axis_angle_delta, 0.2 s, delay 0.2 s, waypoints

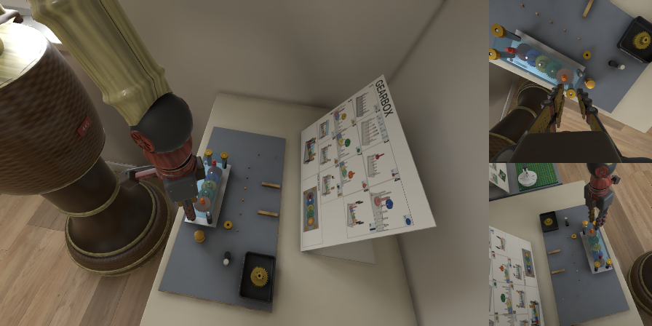R 544 -204 98, 0 0 -100, 43 -90 -1, 28. Base. Camera 661 -419 606, 0 57 -82, 99 8 6

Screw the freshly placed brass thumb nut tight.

position: 0.0 0.0 0.0; rotation: 0.00 0.00 1.00 54.6
base: 0.1 0.0 0.0
